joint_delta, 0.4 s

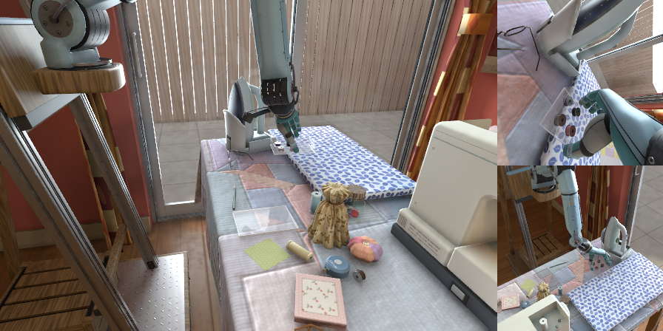R joints 13 55 3 115 -72 -38 -28, 761 -45 92, 44 -6 -89, 14 99 0, 84, tips 15 -2 124, 21 97 125, 4 97 125, -12 91 122, -27 91 108. Torso joints 740. Camera 437 -850 431, 20 87 -44, 98 -21 1

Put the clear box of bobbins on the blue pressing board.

R459558512296353551729485t500514501i500493501m500495500r500500500l500502499
